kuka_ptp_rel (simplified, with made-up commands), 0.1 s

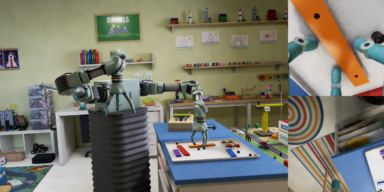R joints 111 51 -84 106 -122 136 97, 443 -275 331, 0 0 -100, 0 100 0, 142, tips 0 -82 147, 71 41 147, -71 41 147. L joints 92 55 -118 100 -114 75 -7, 472 347 20, 0 0 -100, 86 -51 0, 62, tips 0 39 146, 34 -20 146, -33 -19 146. Torso joints 363. Base. Camera 1598 -1043 557, -77 63 -11, 63 77 -5

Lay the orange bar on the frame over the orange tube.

L: PTP_REL {A1 -0.04, A2 -0.01, A3 0.01, A4 -0.05, A5 0.01, A6 -0.02, A7 -0.02}
L: GRIP(40.6)
L: SET_thumb({thumb_x 0.0, thumb_y -4.2, thumb_z 0.0})
L: SET_index({index_x -3.7, index_y 2.1, index_z 0.0})
L: SET_middle({middle_x 3.5, middle_y 2.0, middle_z 0.0})
